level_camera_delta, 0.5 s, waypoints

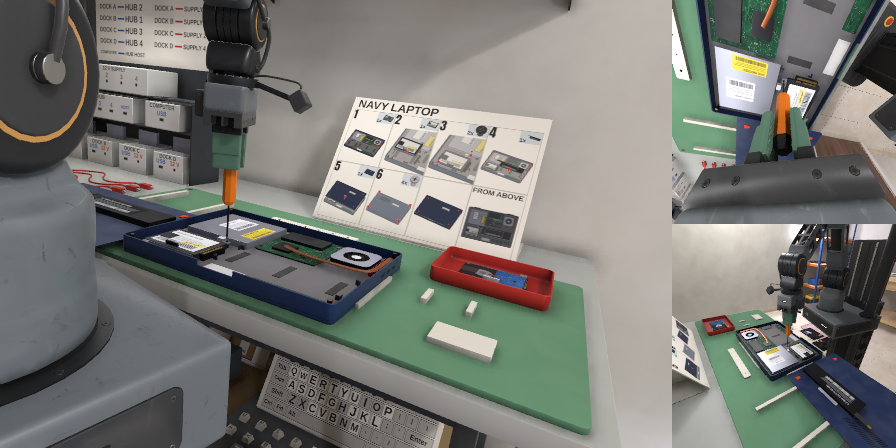R -145 104 657, 0 100 0, -2 0 -100, 18. Base. Camera 257, 3 27 96, 99 -12 0

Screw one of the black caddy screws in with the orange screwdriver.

R502500496501366499491 B500500500
